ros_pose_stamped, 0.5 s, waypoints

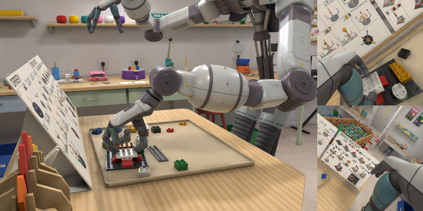R 650 -300 428, 0 0 -100, 100 0 0, 119, tips 21 -14 152, 30 130 154, 6 130 155. L 776 294 45, -1 -2 -100, -97 26 0, 31, tips 23 -23 142, 24 -93 144, 9 -55 79. Camera 1064 1140 390, -42 -88 -22, -90 43 -1
right_pose: {position: {x: 0.6501, y: -0.3003, z: 0.4276}, orientation: {x: 0.707, y: 0.708, z: -0.001, w: 0.001}}
right_gripper: {position: 0.1190}
right_thumb: {thumb_x: 0.0213, thumb_y: -0.0136, thumb_z: 0.1519}
right_index: {index_x: 0.0299, index_y: 0.1296, index_z: 0.1536}
right_middle: {middle_x: 0.0057, middle_y: 0.1303, middle_z: 0.1545}
left_pose: {position: {x: 0.7755, y: 0.2944, z: 0.0453}, orientation: {x: 0.609, y: -0.793, z: 0.008, w: 0.010}}
left_gripper: {position: 0.0308}
left_thumb: {thumb_x: 0.0228, thumb_y: -0.0231, thumb_z: 0.1418}
left_index: {index_x: 0.0240, index_y: -0.0932, index_z: 0.1436}
left_middle: {middle_x: 0.0085, middle_y: -0.0553, middle_z: 0.0792}

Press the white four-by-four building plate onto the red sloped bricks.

right_pose: {position: {x: 0.6502, y: -0.3002, z: 0.4273}, orientation: {x: 0.707, y: 0.708, z: -0.001, w: 0.001}}
right_thumb: {thumb_x: 0.0212, thumb_y: -0.0135, thumb_z: 0.1519}
right_index: {index_x: 0.0300, index_y: 0.1295, index_z: 0.1536}
right_middle: {middle_x: 0.0057, middle_y: 0.1302, middle_z: 0.1545}
left_pose: {position: {x: 0.7755, y: 0.2945, z: 0.0388}, orientation: {x: 0.609, y: -0.793, z: 0.007, w: 0.010}}
left_gripper: {position: 0.0161}
left_thumb: {thumb_x: 0.0236, thumb_y: -0.0440, thumb_z: 0.1353}
left_index: {index_x: 0.0266, index_y: -0.0738, index_z: 0.1372}
left_middle: {middle_x: 0.0085, middle_y: -0.0553, middle_z: 0.0791}
